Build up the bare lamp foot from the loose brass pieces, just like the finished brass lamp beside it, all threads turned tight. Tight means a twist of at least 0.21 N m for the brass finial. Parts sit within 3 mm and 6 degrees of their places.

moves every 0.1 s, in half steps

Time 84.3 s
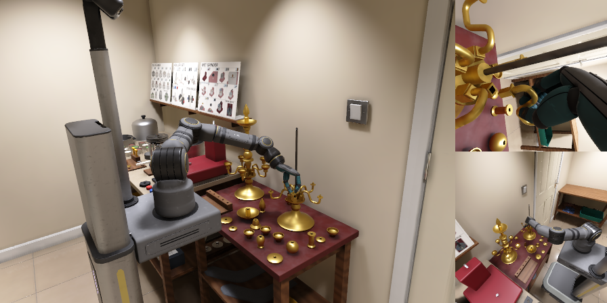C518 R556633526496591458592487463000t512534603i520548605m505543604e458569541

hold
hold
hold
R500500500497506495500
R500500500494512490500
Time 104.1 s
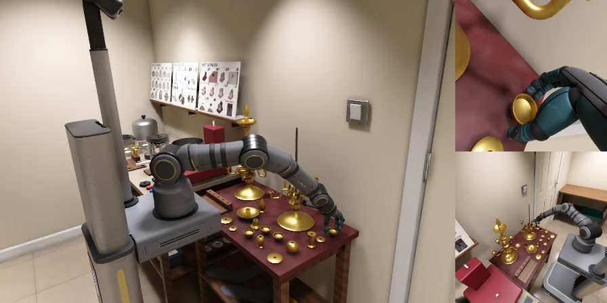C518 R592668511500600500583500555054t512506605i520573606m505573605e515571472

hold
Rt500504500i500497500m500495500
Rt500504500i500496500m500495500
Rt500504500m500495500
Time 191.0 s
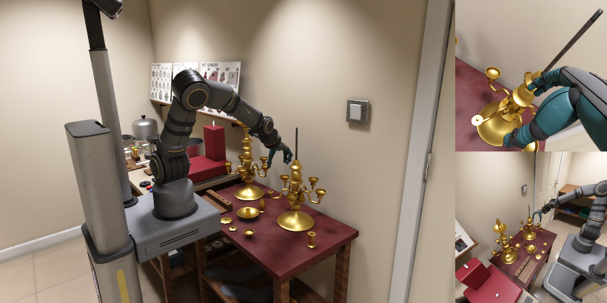C518 R539604529490597520587498550070t512498605i520580606m505580605e474521458

R379578522490466494500
R392586528490468494500
R404590530492470493500
R419586531493474495500
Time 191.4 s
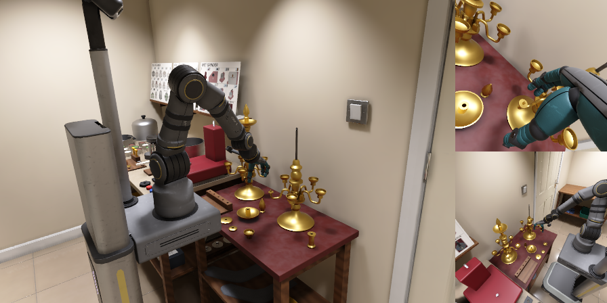C518 R520620534491599512575498566070t512498605i520580606m505580605e471517467

R429580530494476494500e521502576
R437576527494478494500
R434586529494476494500
R424598533493474492500
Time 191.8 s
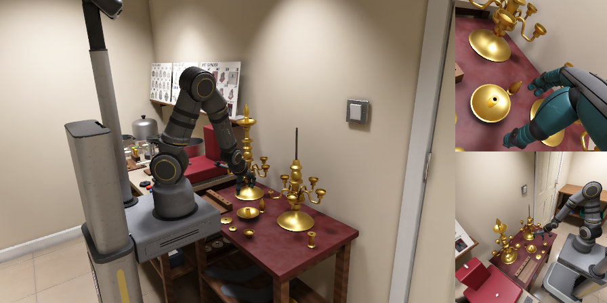C518 R508635539493599508565498576070t512498605i520580606m505580605e476519480

R416608535492470491500
R414612536489470490500
R420608533491472492500
R428604531493474492500
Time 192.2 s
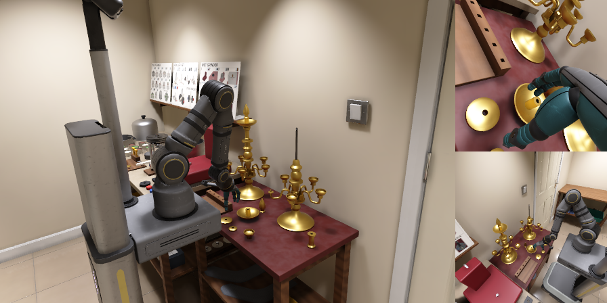C518 R493655546498600502550500586070t512498605i520580606m505580605e489531497

R448588521494482494500
R469570511498490497500
R489540504499496498500
R497518499
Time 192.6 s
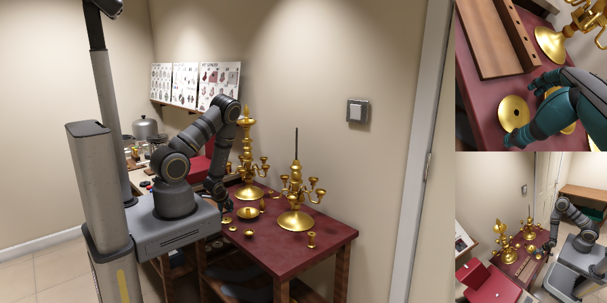C518 R488666548500600500544500590070t512498605i520580606m505580605e495544509

hold
R500500500
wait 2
R502508499e511512498
R502520499
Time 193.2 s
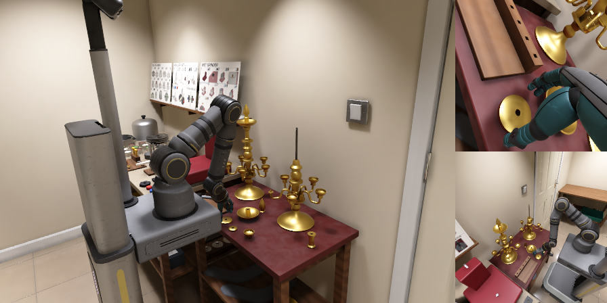C518 R487667548500600500544500590070t512498605i520580606m505580605e495545509

R502528499
R500528500
R500520500
hold
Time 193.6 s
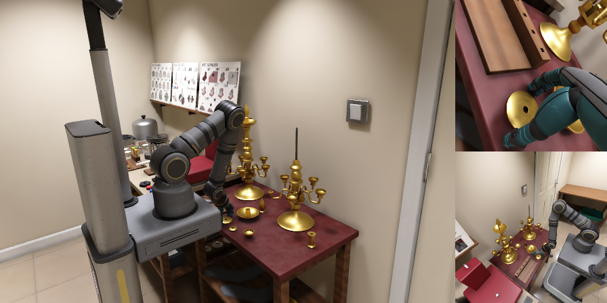C518 R488672548500600500544500590070t512498605i520580606m505580605e498550510

hold
hold
Rt500504500i500496500m500495500
hold
Rt500504500i500496500m500495500
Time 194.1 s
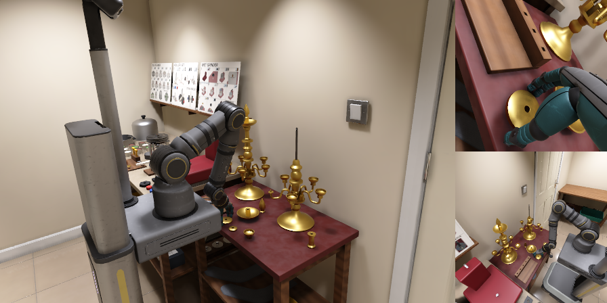C518 R488672548500600500544500590064t513501605i520577606m505578605e498550510

Rt500504500i500496500m500495501
Rt500504500i500496500m500495501
Rt500504500i500496500m500495500
Rt500504500i500496500m500495500
Rt500504500i500496500m500495500
Ri500501500m500495500
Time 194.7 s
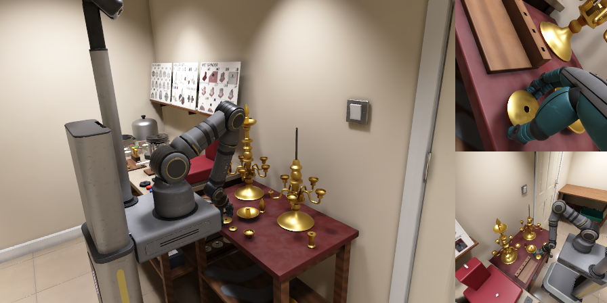C518 R488672548500600500544500590051t512507605i520571606m505571605e498550510

Rt500499500i500501500m500499500
Rt500504500i500498500m500498500
Rt500509500i500495500m500496500
R502498499t501511499i500494499m500495499
R502494499i499495500m500494499
R502484499t501511499i499494500m500493499
R500468500
R504448500
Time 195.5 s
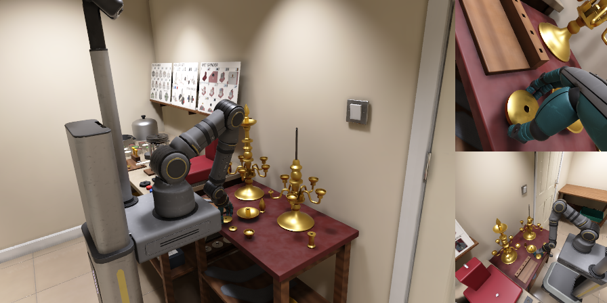C518 R488670548500600500544500590050t513508604i520571606m505571605e497548510

R512422500
R524400498500502500500
R542384496500504500500
R557380495500506500500
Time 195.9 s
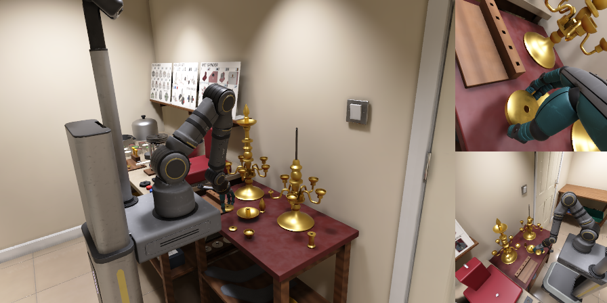C518 R491654548500600500545500589050t513508605i520571606m505570605e488532501

R566376494500506500500
R567382491500506500500
R560394493500506500500
R553410492500506500500
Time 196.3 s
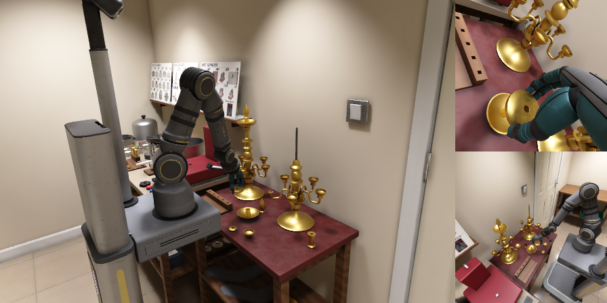C518 R502633546500600500549500587050t513508605i520571606m505570605e474519486

R550418494500506500500
R548420495
R550418494500504500500
R553410495500506500500
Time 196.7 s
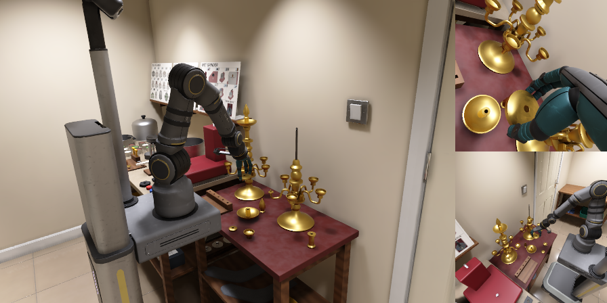C518 R511618545500600500551500586050t513508605i520571606m505570605e469516475

R559398494500506500500t499511499
R566384494500506500500
R570378494501506502500
R572376493501508502500
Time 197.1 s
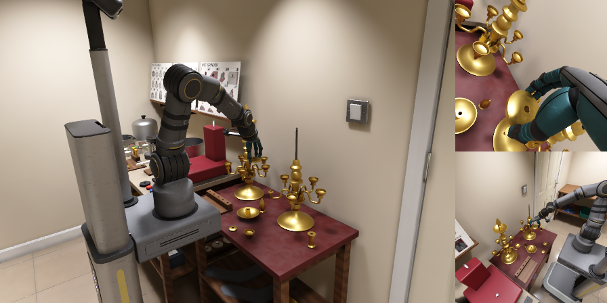C518 R522599544500600500555500584050t512508604i520570606m505570605e468517465

R572378493500508500500
R577380492502508499500
R581384492502508499500
R590392492500508500500
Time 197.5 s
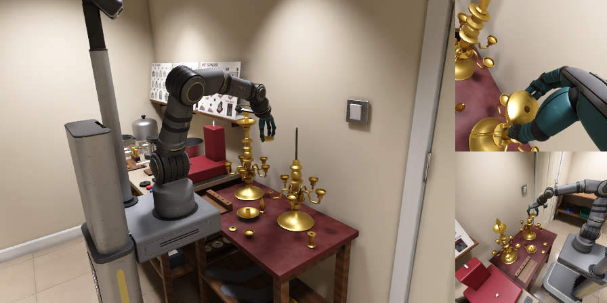C518 R535577543500600500559500581050t512508604i520570606m505570605e471518462

R601404490500510500500
R608422490500510500500
R611450488500512500500
R598484489499510498500
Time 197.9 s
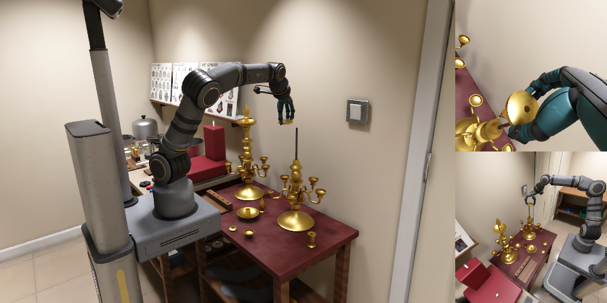C518 R554563540499600500563501577050t512508604i520570606m505570605e482522467

R566516494501508497500
R531530498501504497500
Rt502511499
R500508500
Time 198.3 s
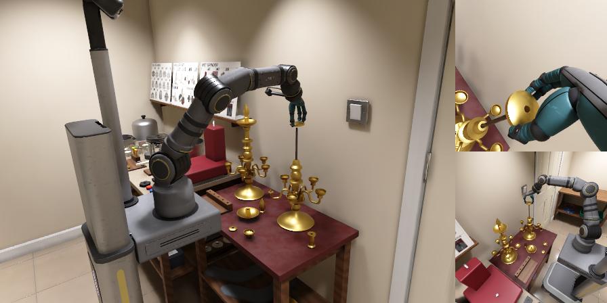C518 R562566540499600500566501575050t512508604i520570606m505570605e487526468

hold
hold
hold
R500504500
R500508500
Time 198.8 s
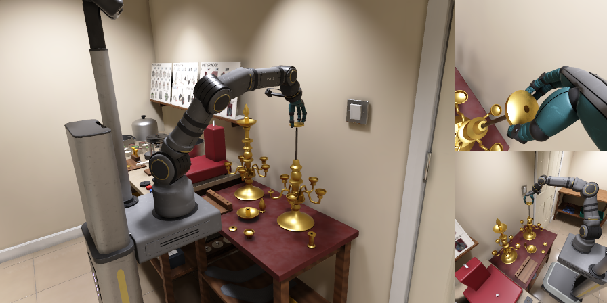C518 R562566540500600500566500575050t513508604i520570606m505570605e487526468

R500512500
R500512500
R500508500
hold
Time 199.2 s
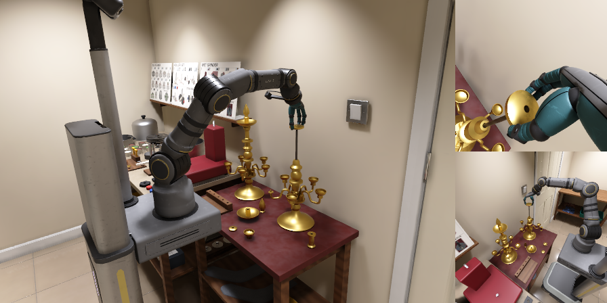C518 R562569540500600500566500575050t513508604i520570606m505570605e487526468

hold
hold
R502514499508500509500
R505532497517500520500t499511499
R508556493528500532500
